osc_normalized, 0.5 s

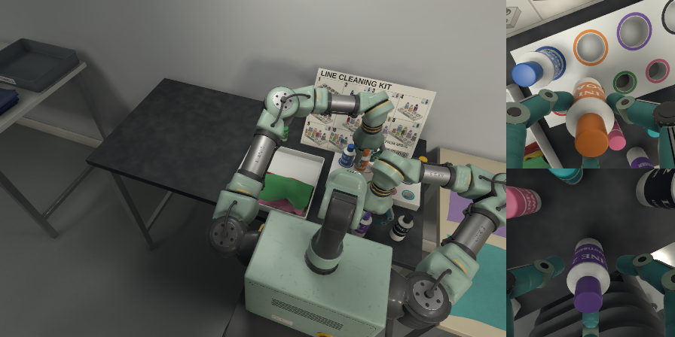R 324 -114 91, 0 -1 -100, -88 -48 0, 60, tips 0 -38 146, 33 18 146, -33 19 147. L 534 -67 133, 10 -9 -99, 17 -98 11, 38, tips 0 26 146, 24 -14 146, -23 -13 146. Base. Camera -291 33 946, 61 22 -76, 35 -94 0

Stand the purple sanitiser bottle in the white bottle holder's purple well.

[-0.003, 0.003, -0.038, 0.000, 0.000, 0.000, 0.15, 0.000, 0.000, 0.000, 0.000, 0.000, 0.000, 0.000, 0.000, 0.000, 0.239, -0.108, -0.045, 0.000, 0.000, 0.000, 0.68, 0.000, 0.000, 0.000, 0.000, 0.000, 0.000, 0.000, 0.000, 0.000, 0.000, 0.000, 0.000]
